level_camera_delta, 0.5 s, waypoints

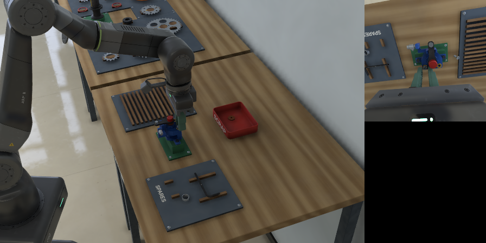R -44 860 1041, 0 100 0, -29 0 96, 14. Base. Camera 941, -3 63 77, 100 5 0

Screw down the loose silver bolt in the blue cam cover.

R500501496500576500486 B500500500
